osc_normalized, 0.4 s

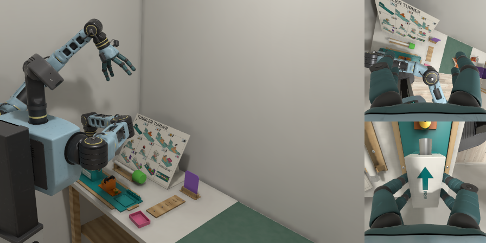R 449 112 889, 0 0 -100, -95 30 0, 52, tips 19 -34 130, 19 34 131, -19 34 131, -19 -34 131. L 453 -67 1368, 35 -36 -87, -7 -93 36, 112, tips 19 66 131, 19 -66 131, -19 -66 131, -19 66 131. Base. Camera -724 -929 1697, 85 39 -35, 44 -90 7

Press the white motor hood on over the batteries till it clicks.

[-0.001, -0.001, -0.005, 0.000, 0.000, 0.000, 0.34, 0.000, 0.000, 0.000, 0.000, 0.000, 0.000, 0.000, 0.000, 0.000, 0.000, 0.000, 0.000, 0.000, 0.000, 0.000, 0.000, 0.000, 0.000, -1.00, 0.000, 0.000, 0.000, 0.000, 0.000, 0.000, 0.000, 0.000, 0.000, 0.000, 0.000, 0.000, 0.000, 0.000, 0.000]
